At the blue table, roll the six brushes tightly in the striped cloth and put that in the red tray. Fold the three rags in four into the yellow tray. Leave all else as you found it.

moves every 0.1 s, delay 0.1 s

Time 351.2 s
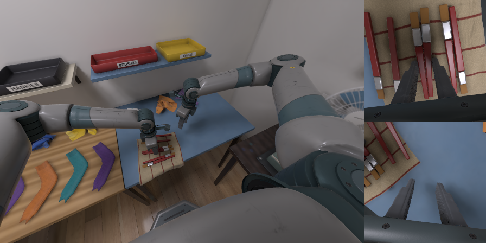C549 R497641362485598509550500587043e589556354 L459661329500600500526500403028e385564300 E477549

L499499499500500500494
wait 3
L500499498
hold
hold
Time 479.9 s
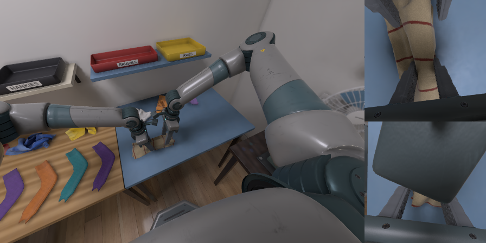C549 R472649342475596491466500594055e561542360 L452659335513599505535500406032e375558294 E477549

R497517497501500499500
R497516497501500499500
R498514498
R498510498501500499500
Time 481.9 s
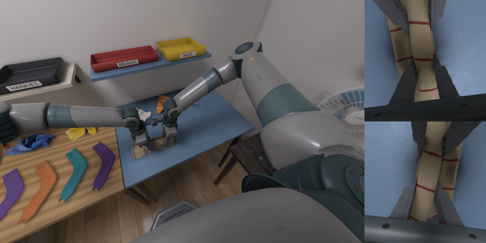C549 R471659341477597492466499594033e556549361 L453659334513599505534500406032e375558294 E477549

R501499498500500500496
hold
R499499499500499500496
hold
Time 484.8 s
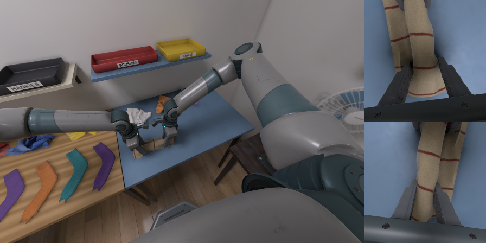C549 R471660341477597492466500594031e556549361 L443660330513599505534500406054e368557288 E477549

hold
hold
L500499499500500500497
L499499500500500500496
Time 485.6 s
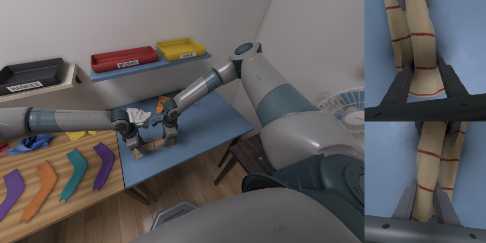C549 R471660341477597492466500594031e556549361 L443660331513599505534500406049e368557288 E477549

L500499500500500500496
hold
L500500499500500500496
hold
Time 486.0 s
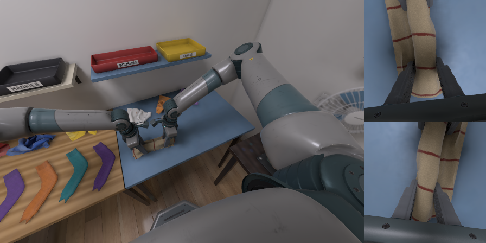C549 R471660341477597492466500594031e556549361 L443660331513599505534500406041e368557288 E477549

L500500499500500500496
hold
L500500500500500500496
hold
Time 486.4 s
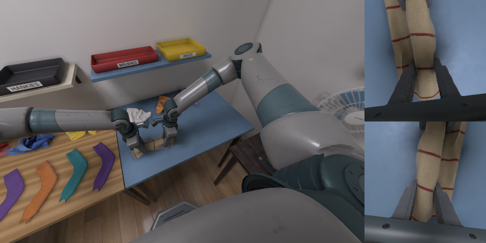C549 R471660341477597492466500594031e556549361 L443660331513599504534500406034e368557288 E477549

L499500500500500500496
hold
L499500500501499501500
hold
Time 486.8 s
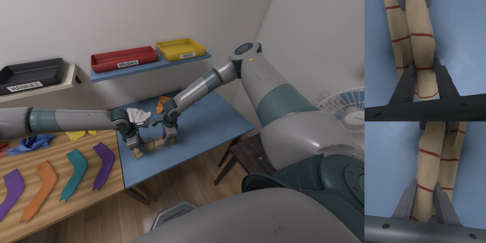C549 R471660341477597492466500594031e556549361 L443660331514599504534499406032e368557288 E477549

hold
hold
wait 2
R499499502 L498500503
R498499505 L497500507
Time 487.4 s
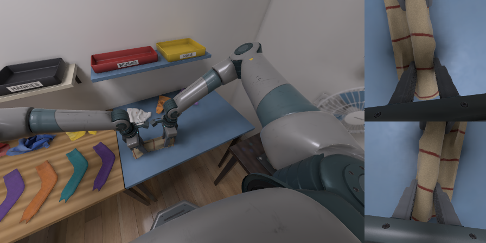C549 R471660341477597492466499594031e556549361 L443660331513599505534500406032e368557288 E477549

R496498509 L496499511
R495498511 L495499513500500500500
R495498513 L494499515
R494498514 L494499515
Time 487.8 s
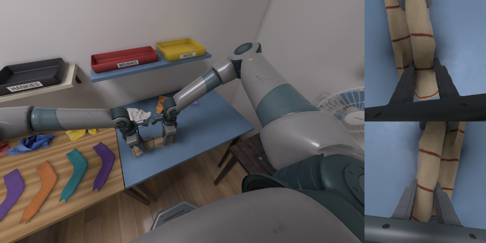C549 R470660344477597492466500594031e556549361 L442660334513599504534500406032e369557289 E477549

R495498513 L494499515501499500506
R495498512e493500500 L495498514
R495498510 L495498512
R496499508 L496499510
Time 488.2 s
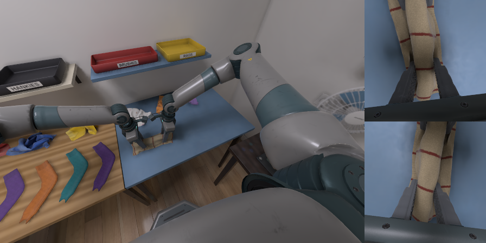C549 R468659349477597492466500594031e555549361 L440659339514599504534499406032e369558289 E477549

R497499506 L497499507e505498504
Le504499503
hold
hold
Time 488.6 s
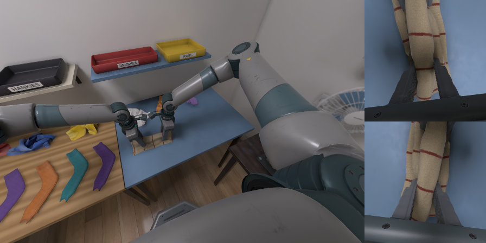C549 R467660352477597492466500594031e554549361 L439660342513599504534500406032e370558290 E477549

hold
L500499501501500500506
hold
hold
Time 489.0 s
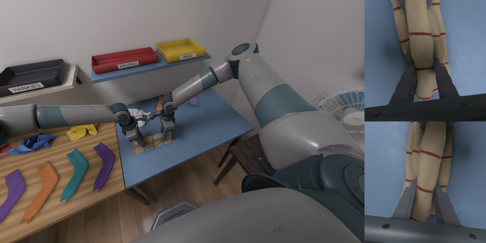C549 R467660352477597492466499594031e553550362 L439661342513599504534499406032e370559290 E477549

hold
hold
hold
hold
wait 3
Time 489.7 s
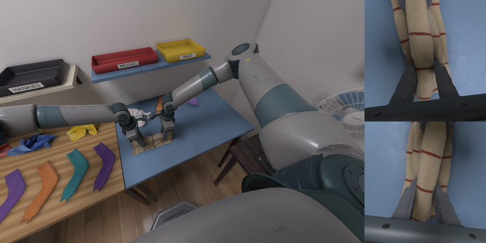C549 R467660352477597492466500594031e553550362 L439661342513599504533499406032e370559290 E477549

hold
hold
hold
hold
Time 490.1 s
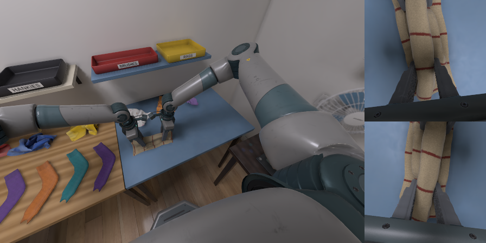C549 R467660352477597492466499594031e554550361 L439661342513599505534500406032e370558290 E477549

hold
hold
hold
hold
hold
hold
hold
hold
hold
hold
hold
hold
hold
R500499498
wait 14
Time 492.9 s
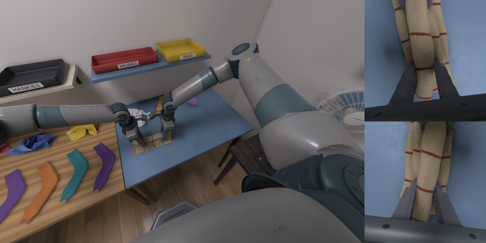C549 R467660352477597492466499594031e554550361 L439661342513599505534500406032e370558290 E477549

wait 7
L500500499500499500500
hold
hold
hold
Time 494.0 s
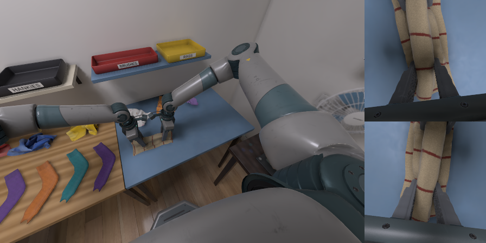C549 R467660352477597492466499594031e554550361 L439661342513599504534500406032e370558290 E477549

hold
hold
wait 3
R500499499500500500506
hold
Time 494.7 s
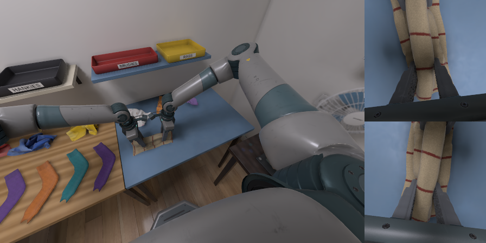C549 R467660352477597492466500594031e553550361 L439661342514599504534499406032e370559290 E477549

hold
hold
hold
hold
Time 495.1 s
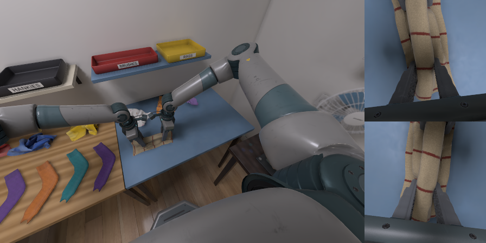C549 R467660352477597492466500594031e553550361 L439661342514599504534499406032e370559290 E477549

hold
hold
hold
hold
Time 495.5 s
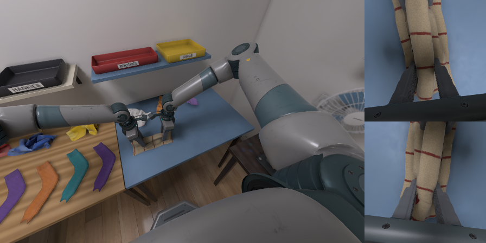C549 R467660352477597492466500594031e554550361 L439661342513599504534499406032e370559290 E477549

hold
hold
hold
hold
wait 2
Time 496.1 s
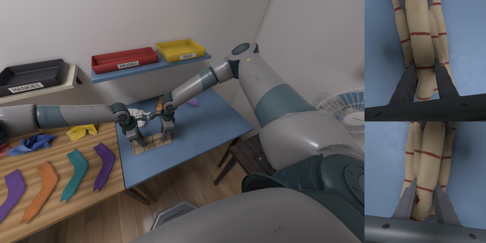C549 R467660352477597492466500594031e554550361 L439661342513599504534500406032e370559290 E477549

hold
hold
hold
hold
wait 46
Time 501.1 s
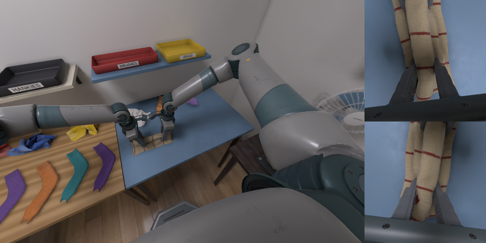C549 R467660352477597492466500594031e554550361 L439661342513599504534500406032e370559290 E477549

hold
hold
hold
hold
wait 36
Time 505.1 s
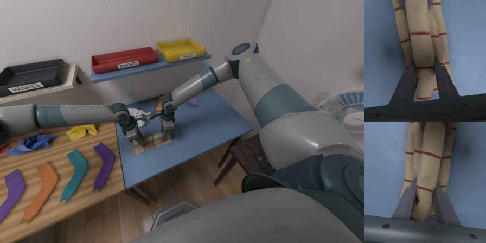C549 R467660352477597492466500594031e554550361 L439661342513599504534500406032e370559290 E477549

hold
hold
hold
hold
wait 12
